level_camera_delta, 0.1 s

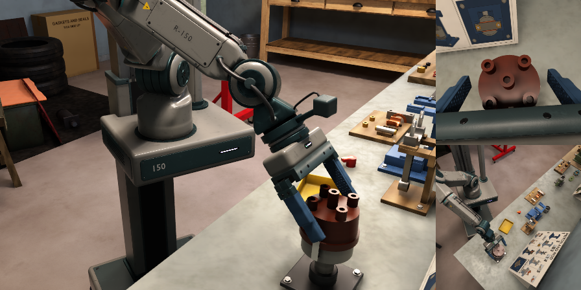R 171 359 529, 51 76 -39, -62 2 -78, 110. Camera 490, 0 42 91, 100 0 0

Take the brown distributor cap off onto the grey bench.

R500500499500500500460
